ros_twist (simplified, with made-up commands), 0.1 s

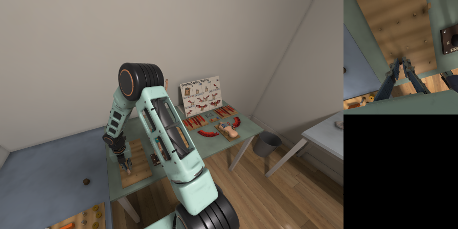R 445 181 44, -2 -1 -100, -7 -100 1, 13. Base. Camera -2 100 765, 70 -32 -64, -41 -91 0

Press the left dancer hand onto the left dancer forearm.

twist: {linear: {x: 0.006, y: 0.003, z: 0.008}, angular: {x: 0.00, y: 0.00, z: 0.00}}
gripper: {position: 0.000}
cmd_vel: {linear: {x: 0.000, y: 0.000}, angular: {z: 0.00}}
